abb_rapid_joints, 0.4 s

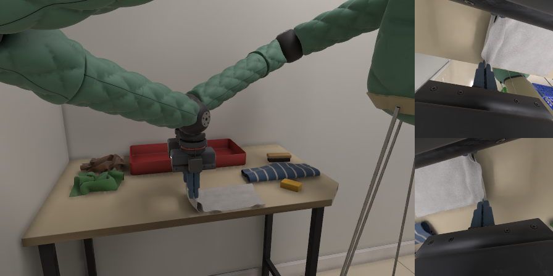R joints 73 5 -109 93 71 -70 -58, 599 221 59, 0 1 -100, 47 88 1, 2. L joints 64 60 -105 125 55 -69 46, 509 269 59, 1 0 -100, -47 -88 -1, 2. Torso joints 865. Base. Camera -55 697 417, 73 -62 -28, -65 -76 0
T_ROB_R: MoveAbsJ [73.4,5.2,-109.4,93.0,71.1,-69.9,-58.3], vmax, fine, tool0;
T_ROB_R: g_MoveTo 1.8;
T_ROB_L: MoveAbsJ [64.4,59.9,-105.3,125.0,54.8,-68.7,46.1], vmax, fine, tool0;
T_ROB_L: g_MoveTo 2.2;
Set_torso [865.4];
Set_base [0.0,0.0,0.0];

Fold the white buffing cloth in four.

T_ROB_R: MoveAbsJ [75.7,13.0,-108.6,105.4,66.0,-67.5,-53.3], vmax, fine, tool0;
T_ROB_R: g_MoveTo 0.2;
T_ROB_L: MoveAbsJ [66.4,54.7,-105.9,131.6,50.7,-80.2,56.8], vmax, fine, tool0;
T_ROB_L: g_MoveTo 0.0;
Set_base [0.0,0.1,0.0];
